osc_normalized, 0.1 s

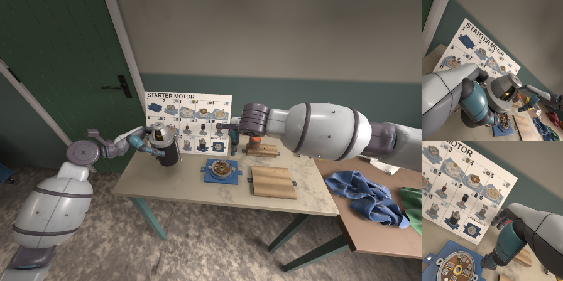R 717 -43 127, 6 8 -100, 100 1 6, 94, tips 22 2 153, 34 115 155, 9 116 155. L 628 234 180, 3 -95 -30, -100 -5 8, 77, tips 13 -11 153, 32 -106 155, 8 -110 155. Base. Camera 208 9 610, 72 7 -69, 9 -100 0

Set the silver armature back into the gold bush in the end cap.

[0.081, -0.119, 0.029, 0.051, 0.026, 0.059, -0.39, 0.000, -0.015, -0.001, 0.000, 0.018, -0.001, 0.000, 0.016, 0.000, 0.000, 0.000, 0.000, 0.000, 0.000, 0.000, -0.05, 0.000, 0.000, 0.000, 0.000, 0.000, 0.000, 0.000, 0.000, 0.000, 0.000, 0.000, 0.000]
